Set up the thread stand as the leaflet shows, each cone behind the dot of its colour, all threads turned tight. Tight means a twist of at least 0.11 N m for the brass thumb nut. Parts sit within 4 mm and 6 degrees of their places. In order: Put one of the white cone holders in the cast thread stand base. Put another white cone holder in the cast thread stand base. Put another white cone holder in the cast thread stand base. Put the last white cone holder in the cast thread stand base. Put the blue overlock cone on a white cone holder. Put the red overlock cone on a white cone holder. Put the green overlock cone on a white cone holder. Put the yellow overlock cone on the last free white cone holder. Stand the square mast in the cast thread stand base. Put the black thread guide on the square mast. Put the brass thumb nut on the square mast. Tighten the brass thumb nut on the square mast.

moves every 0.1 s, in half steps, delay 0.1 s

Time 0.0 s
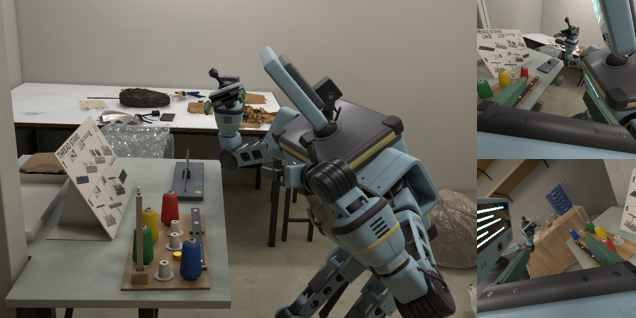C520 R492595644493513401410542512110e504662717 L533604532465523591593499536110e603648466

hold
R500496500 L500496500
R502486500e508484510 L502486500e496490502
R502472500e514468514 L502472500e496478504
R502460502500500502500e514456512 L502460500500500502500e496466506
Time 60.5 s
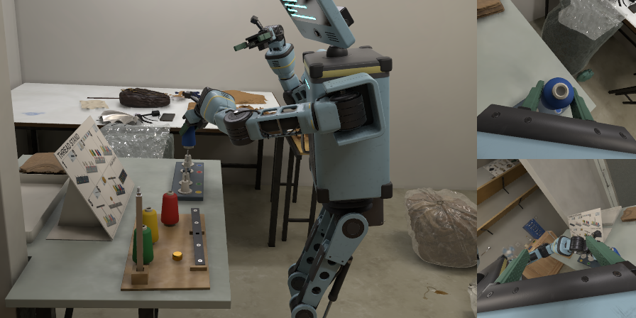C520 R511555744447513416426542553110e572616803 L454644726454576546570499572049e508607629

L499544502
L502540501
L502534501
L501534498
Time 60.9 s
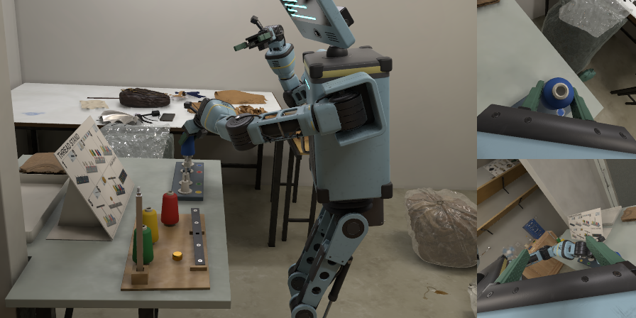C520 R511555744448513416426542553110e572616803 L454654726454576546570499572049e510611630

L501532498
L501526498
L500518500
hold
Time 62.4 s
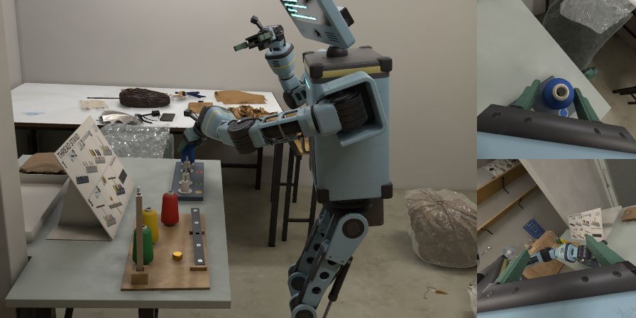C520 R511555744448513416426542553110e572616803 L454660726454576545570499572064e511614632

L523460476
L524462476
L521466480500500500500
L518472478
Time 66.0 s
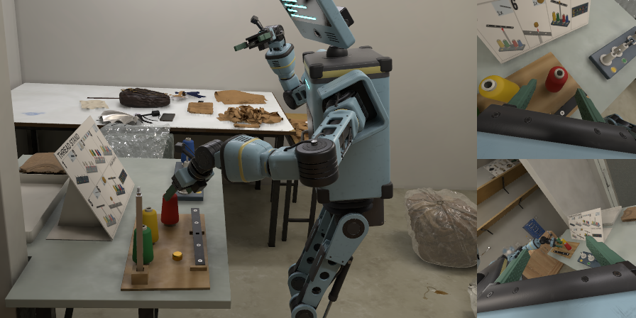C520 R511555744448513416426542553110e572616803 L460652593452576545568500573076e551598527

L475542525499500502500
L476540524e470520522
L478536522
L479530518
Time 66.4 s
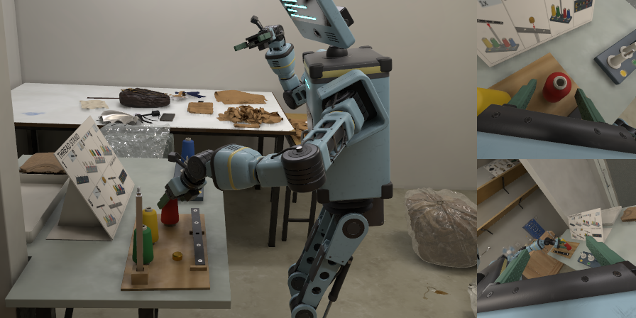C520 R511555744447513416426542553110e572616803 L455661598452575544568500573076e545603532

L490520511
L497506503
hold
hold
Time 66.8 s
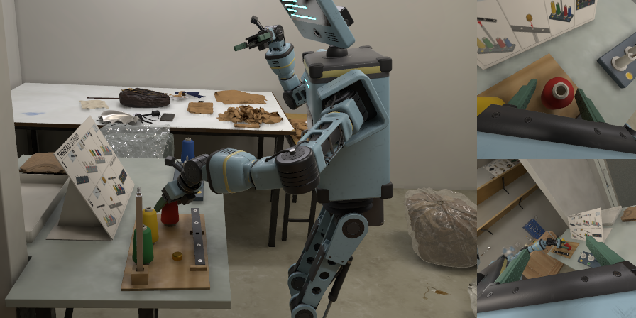C520 R511555744448513416426542553110e572616803 L452665600451575544568500573076e541606534

L500500500500500500460
L500500500500500500460
L500500500500500500460
L500500500500500500460
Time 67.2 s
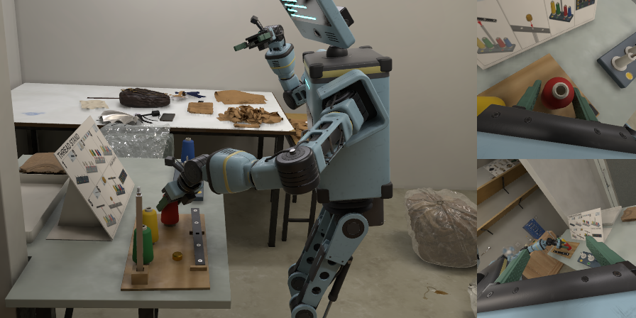C520 R511555744448513416426542553110e572616803 L452665600451575544568500573052e541606534

L500500500500500500490
L500500500500500500490
L500496500500500500490
L500478500
L498460499
L499460502
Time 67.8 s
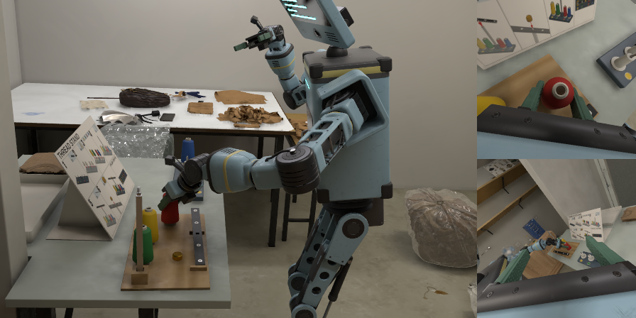C520 R511555744448513416426542553110e572616803 L453663600451575544568500573049e542605534

L501470511
L499472535
L499472563
L499470586500498500500
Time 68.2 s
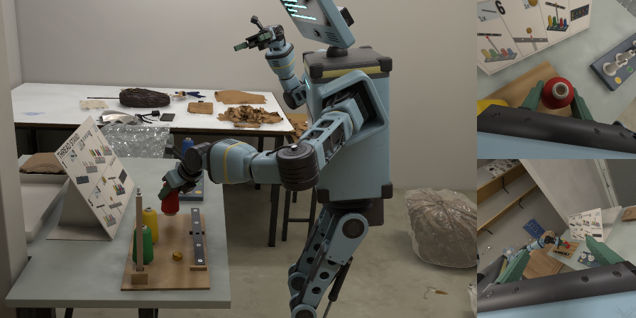C520 R511555744448513416426542553110e572616803 L452656603452575544568500573049e540603534

L499468599
L498466602500498500500e445504547
L498468602
L500466603500498500500
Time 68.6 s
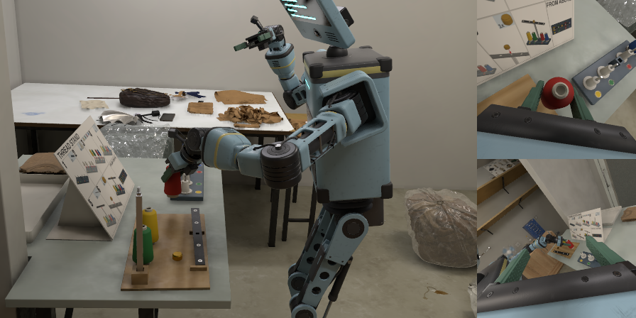C520 R511555744448513416426542553110e572616803 L452649624451576544567500574049e530605543

L502470604
L501472606
L499476605499498502500
L501480606e453500581
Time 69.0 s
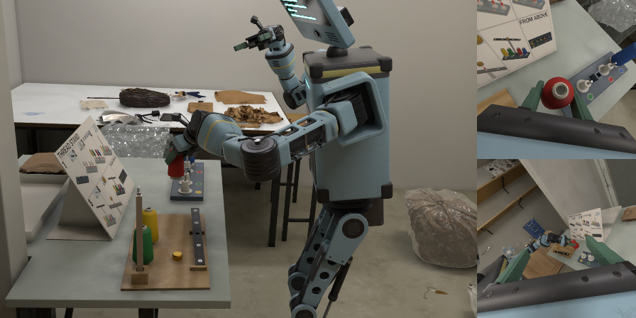C520 R511555744448513416426542553110e572616803 L452642647451576543566500575049e518607557

L504484604502498501500e456496584
L508490606
L510498606500498500500
L509500608
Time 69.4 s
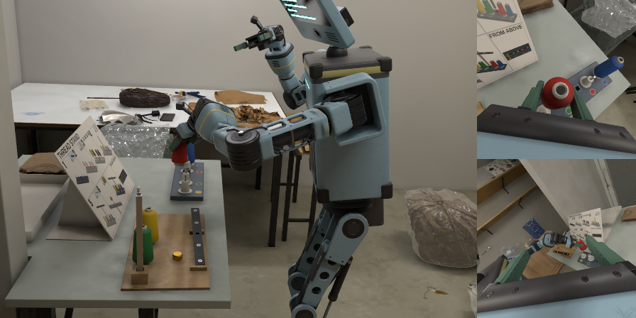C520 R511555744448513416426542553110e572616803 L452639670450575543565500576049e508607576

L509502608500498500500
L510502606
L509502602502498501500
L507500582
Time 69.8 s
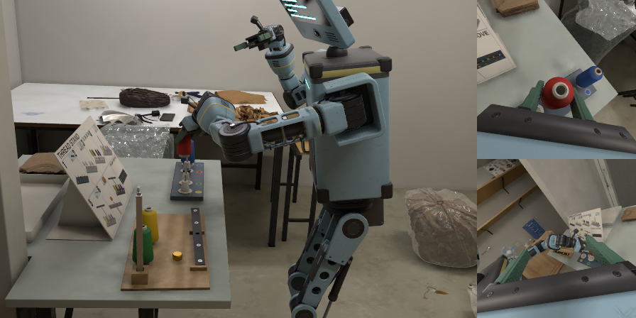C520 R511555744447513416426542553110e572616803 L454640694450576542564500577049e504608598

L504500558
L501500530
hold
hold
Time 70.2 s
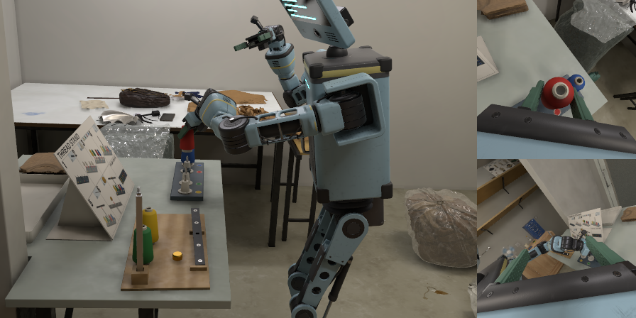C520 R511555744447513416426542553110e572616803 L455640707449575542563500577049e504608611

hold
L503522499498500499500
L505544497
L503552497498500499500
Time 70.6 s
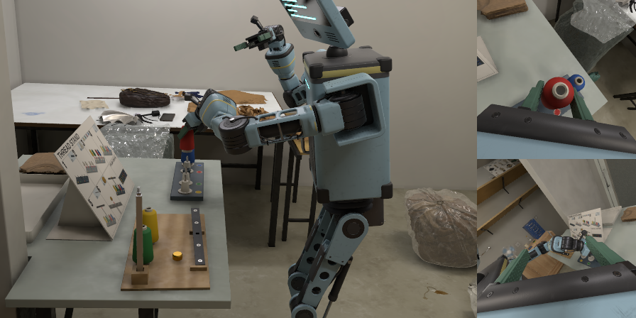C520 R511555744448513416426542553110e572616803 L455642707449576542563500577049e504609611

L501546498
L500542500
L502538501e506512500
L500534500
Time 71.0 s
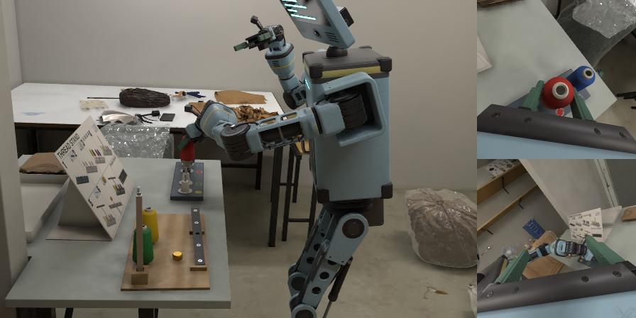C520 R511555744448513416426542553110e572616803 L455653707450576541563500577049e506614611

L501532498
L503528499
L500518500
L500508500
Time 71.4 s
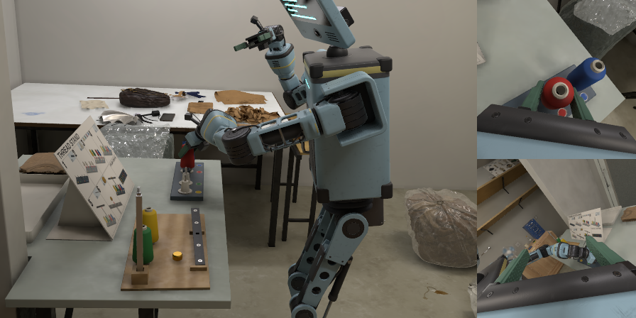C520 R511555744448513416426542553110e572616803 L455660707450576541563500577049e507616611

hold
hold
L500502500500500500515
hold
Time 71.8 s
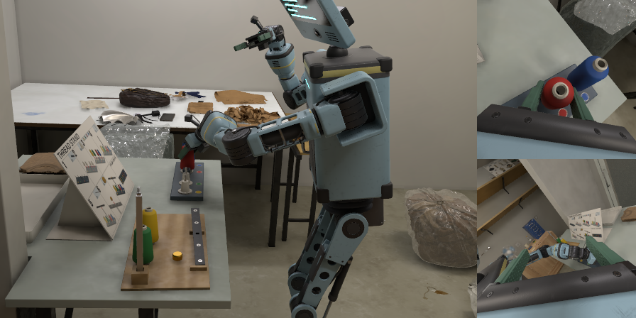C520 R511555744448513416426542553110e572616803 L455661707450576541563500577049e508617611

L500500500
hold
hold
hold
L511484491500500500512
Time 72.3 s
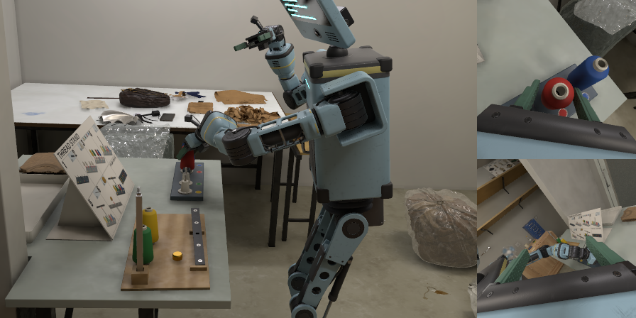C520 R511555744448513416426542553110e572616803 L455661707450576541563500577064e508617611

L520468483
L524462478
L526462479
L521466480
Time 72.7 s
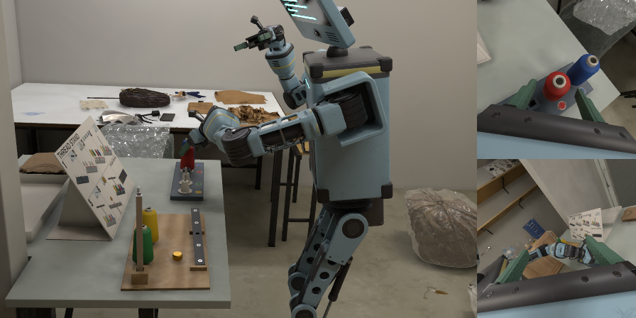C520 R511555744448513416426542553110e572616803 L460654703449576541563500577076e507616607

L517472480
L510484470500494500500
L501492452500488500500
L496498427500484500500
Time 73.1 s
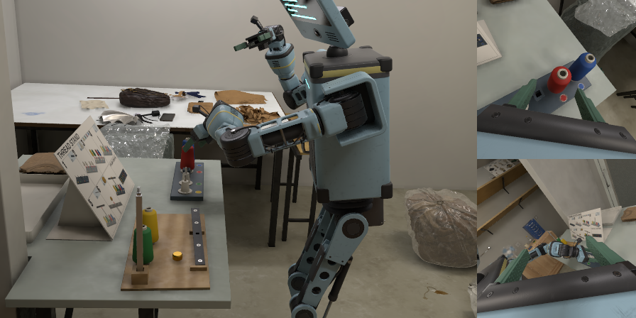C520 R511555744448513416426542553110e572616803 L463649697448576540561500579076e506614601

L493498405500480500500e508500425
L493500393500478500500e512498418
L492500390499478502500e518500418
L493500393500478500500e524500420
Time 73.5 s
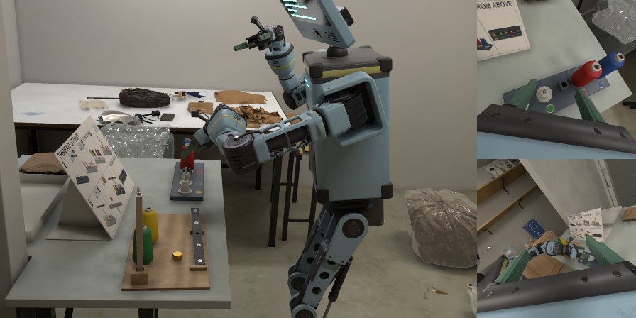C520 R511555744448513416426542553110e572616803 L462649676442575532549500587076e508614586

L493500393500478500500e528498421
L491500392500478500500e532496422
L491502392500478500500e535494425
L491500392499478502500e537490426
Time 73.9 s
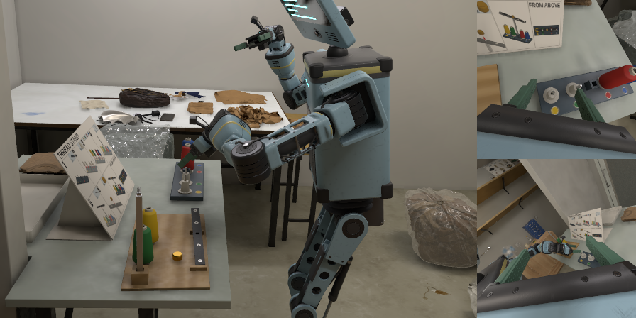C520 R511555744448513416426542553110e572616803 L460648652438575522533500594076e514614569

L494500391499478502500e540488429
L494502391500476500500e543488432
L493500393500476500500e546484437
L493500393500478500500e549482440
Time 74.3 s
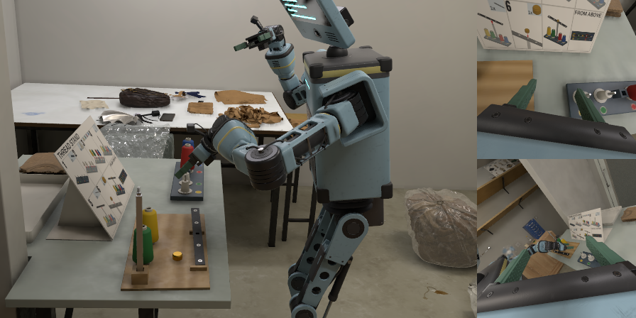C520 R511555744448513416426542553110e572616803 L459649628434574511517500599076e523612553

L494500391499478502500e551480441
L496502389499478502500e550478445
L495500391500478500500
L494498391500478500500
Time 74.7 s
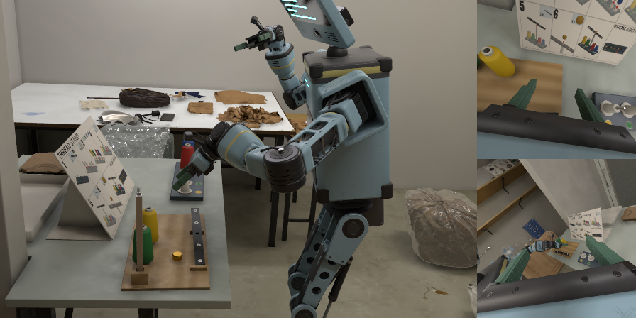C520 R511555744448513416426542553110e572616803 L458649604432574500500500600076e534607540

L494498391499478502500
L494500391499476502500
L495500391499476502500
L495498391499478502500
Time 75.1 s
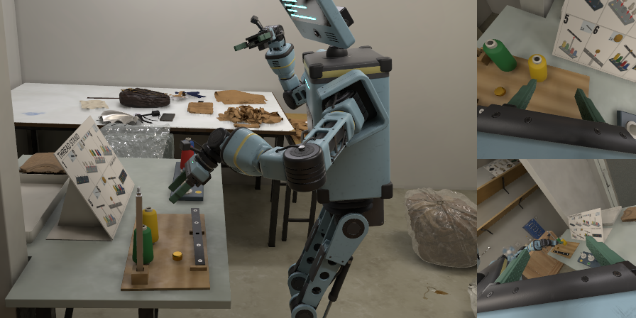C520 R511555744448513416426542553110e572616803 L457648580433573488483500598076e545603531

L495500391500478500500
L495500391500478500500
L496498396499478502500e528476486
L498500415499482502500e520478490
